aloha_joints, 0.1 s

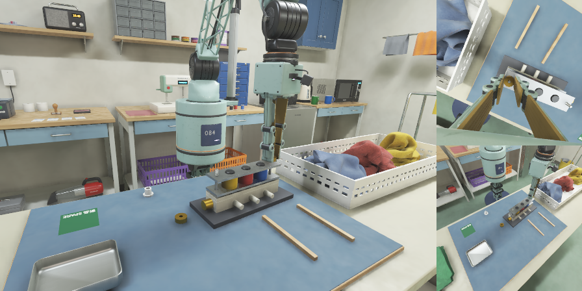R joints 10 39 109 0 31 149, 749 -130 146, 0 0 -100, 35 -94 0, 27. Torso joints 161. Base. Camera 1240 -586 354, -83 47 -29, 49 87 3
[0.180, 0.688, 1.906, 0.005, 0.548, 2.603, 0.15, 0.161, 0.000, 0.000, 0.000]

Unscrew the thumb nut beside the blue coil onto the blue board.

[0.179, 0.688, 1.906, 0.005, 0.548, 2.406, 0.14, 0.161, 0.000, 0.000, 0.000]
